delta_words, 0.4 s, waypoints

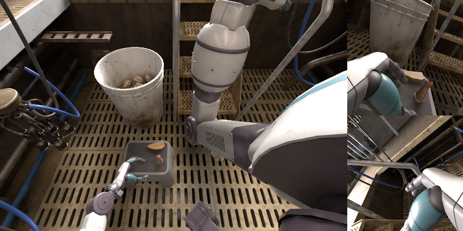R 277 155 585, 11 33 94, 97 19 -18, 119, tips 21 -14 152, 30 130 154, 6 130 155. L -163 806 201, 71 65 26, 34 0 -94, 66, tips 22 -15 153, 30 -100 154, 6 -103 155. Camera 1111, 0 82 57, 100 0 0

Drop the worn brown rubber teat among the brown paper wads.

R right 0 L right 38 down 20 away 36 cw 9 close 8t500499500i500502500m499506500
